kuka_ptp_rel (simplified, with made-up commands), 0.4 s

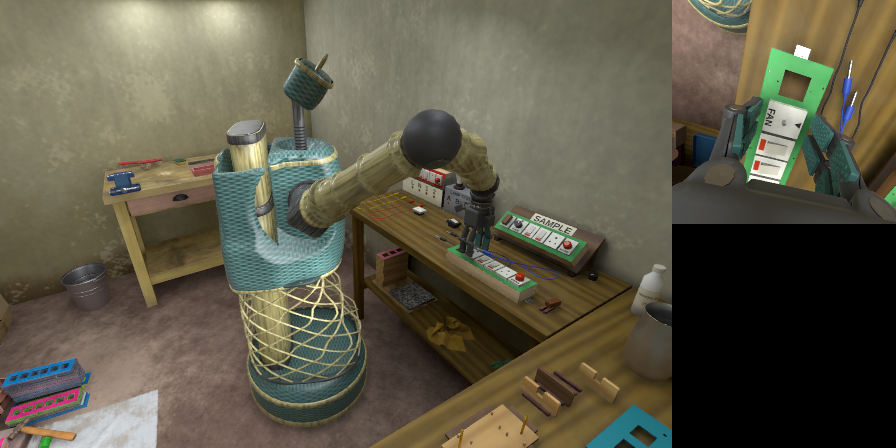R joints 144 43 32 122 -63 -61 -63, 613 -247 820, 0 0 -100, 91 42 0, 63. Torso joints 425. Base. Camera 87 -1261 1444, 5 89 -44, 100 -8 -4

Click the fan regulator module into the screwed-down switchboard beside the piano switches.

PTP_REL {A1 0.32, A2 0.05, A3 0.06, A4 0.04, A5 0.23, A6 -0.20, A7 -0.08}
GRIP(36.4)
